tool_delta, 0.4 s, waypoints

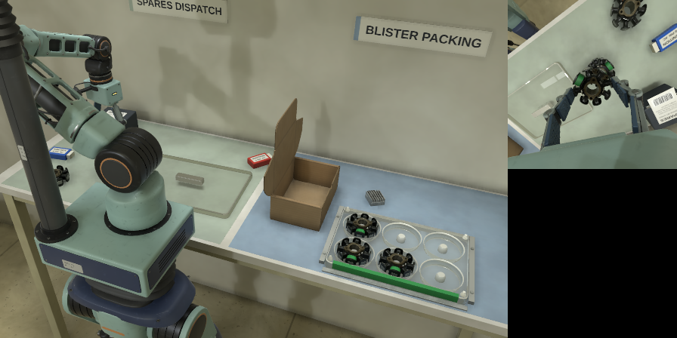R -431 753 1281, 1 100 -1, -82 2 58, 86. Base. Camera 897, 0 56 83, 100 -1 0

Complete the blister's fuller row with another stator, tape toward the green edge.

R500500499500500500490 B500444500
